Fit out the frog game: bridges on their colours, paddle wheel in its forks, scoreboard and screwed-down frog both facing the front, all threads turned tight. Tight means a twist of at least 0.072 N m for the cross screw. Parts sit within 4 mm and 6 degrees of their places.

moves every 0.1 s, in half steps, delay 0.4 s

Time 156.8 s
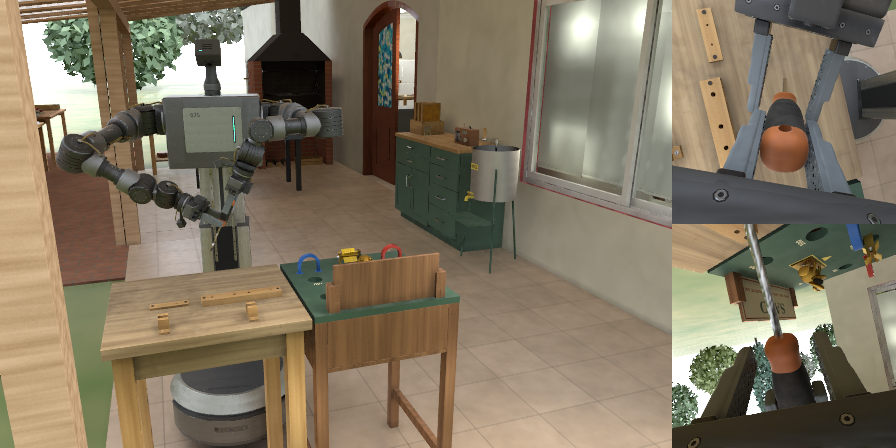C516 R405631704590542488514500599051e288571702 L407621704458590505513500599033e492551724

R435470510e425486537 L541494504508482495500
R455478508e446490529 L577492505513466493500
R480490504e473494514 L607490509519454490500
L621490510521448488500
R502500500 L627488509521446488500
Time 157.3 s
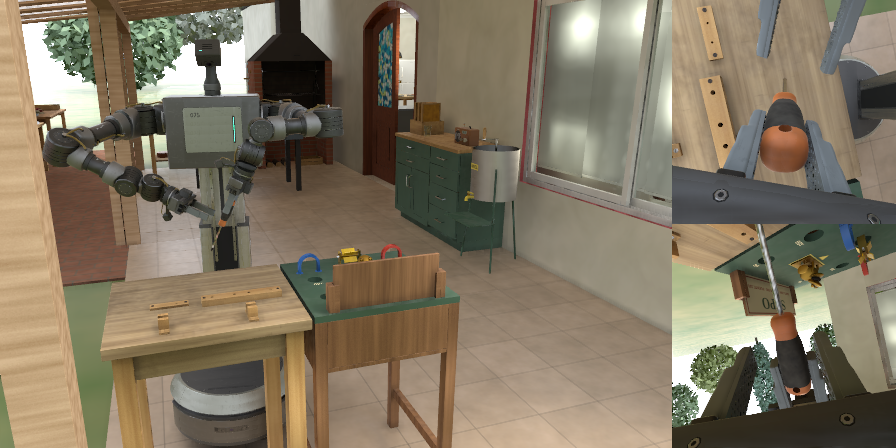C516 R391625706590542487514500599051e275567706 L408621704458591505511500599033e492551725

L623486507521444488500
L621488510521444488500e562468563
L623488509519444486500e556460563
L625488509517444486500e552452566
L625488509517442488500e546464564
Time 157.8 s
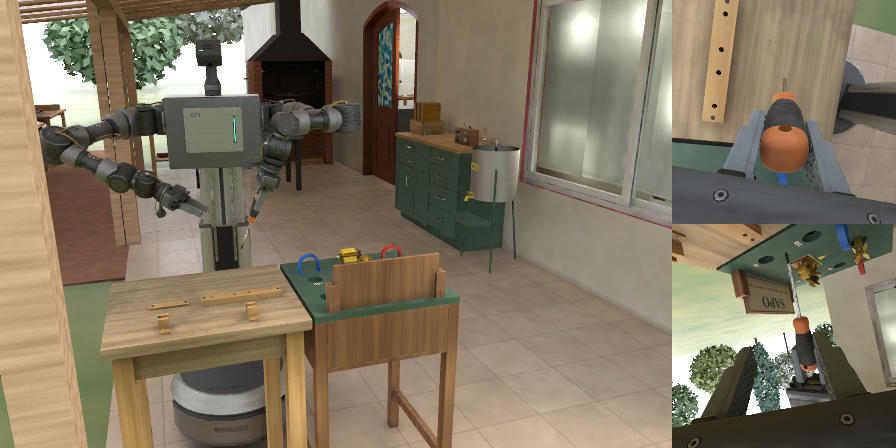C516 R387623707590542488514500599051e268566710 L434619706464593504472485595033e508548736

L625486509517442488500e540462563
L625488509515442489500e533466559
L625488509515442487500e529466556
L623488509513442487500e525470552
L623486509513442487500e520472548
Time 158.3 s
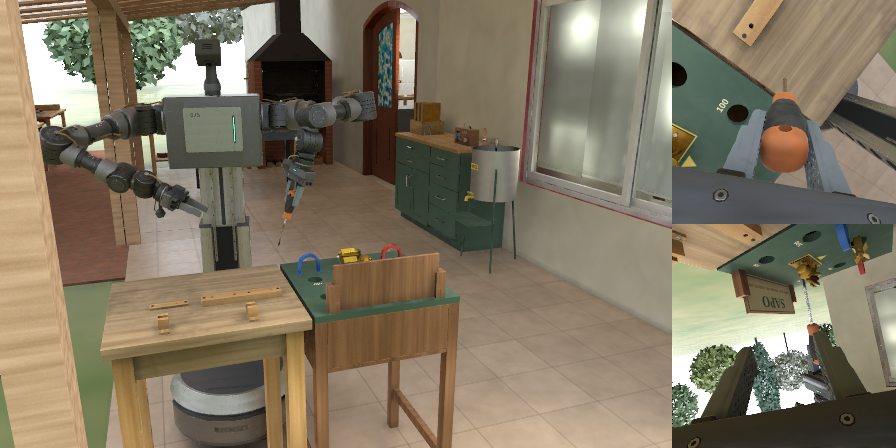C516 R387623707590542488514500599051e268566710 L463616709471596503431477568033e521540751

L623486509511442489500e518482543
L625488509511442489500e517494539
L623488509509442487500e511488529
L623488507509442487500e506486524
L623490507507438487500e506490518
